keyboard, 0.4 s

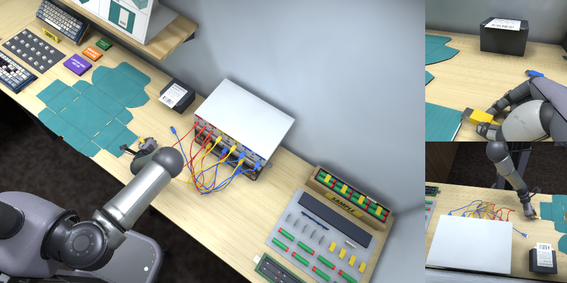R -238 1119 557, -49 71 50, 72 0 70, 3, tips 14 28 104, 14 49 105, 6 37 60, -8 34 53. Base. Camera 1130, 5 89 45, 100 -5 0

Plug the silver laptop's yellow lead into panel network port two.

> r12 x3 thumb 0 -3 1 index -1 3 1 middle 0 0 -2 ring 0 0 -1
